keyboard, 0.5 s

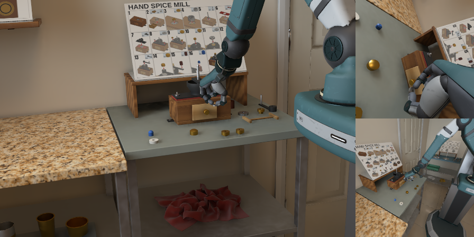R 106 358 1360, 19 96 20, -71 0 70, 5, tips 18 32 107, 18 60 108, 6 45 63. Base. Camera 1273, -1 28 96, 100 5 0

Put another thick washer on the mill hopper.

> d32 r42 w95 e6 x5
